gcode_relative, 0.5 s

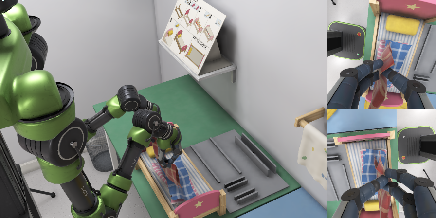R 442 -32 296, 0 0 -100, -100 -1 0, 0, tips 0 3 142, 12 14 144, -12 1 146. L 438 140 285, 0 0 -100, 100 9 0, 0, tips 0 7 146, 12 -5 147, -12 -4 148. Base. Camera 90 -942 1292, 28 74 -61, 91 -41 -8

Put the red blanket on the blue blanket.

T1 G91 G1 X-20.0 Y-0.1 Z-12.4 A0.0 B0.0 C0.0 S0.5
T2 G91 G1 X-17.9 Y-0.1 Z-12.8
